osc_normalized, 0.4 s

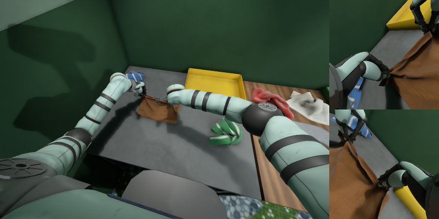R 558 119 847, 5 12 -99, 98 21 7, 0, tips 13 34 106, 20 42 105, 3 41 106. L 571 277 847, 4 -12 -99, -98 21 -7, 0, tips 12 -34 105, 18 -43 106, 3 -41 104. Base. Head 14 49. Camera 122 21 1381, 56 16 -81, 25 -97 -2

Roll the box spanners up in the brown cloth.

[-0.050, -0.003, 0.040, 0.000, 0.000, 0.000, 0.99, 0.000, 0.000, 0.000, 0.000, 0.000, 0.000, 0.000, 0.000, 0.000, -0.052, 0.000, 0.036, 0.000, 0.000, 0.000, 1.00, 0.000, 0.000, 0.000, 0.000, 0.000, 0.000, 0.000, 0.000, 0.000, 0.000, 0.000, 0.000, 0.000, 0.000]
